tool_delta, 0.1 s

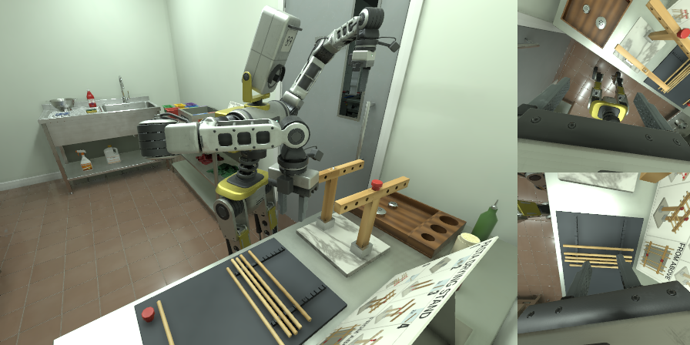R 85 352 496, 5 100 0, 79 -4 -61, 43. L 349 102 876, 0 100 0, -58 0 -82, 110. Base. Camera 602, 0 44 90, 100 0 0

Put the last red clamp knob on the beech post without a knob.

R453470522500500501500 L500500500500500500500 B500500500
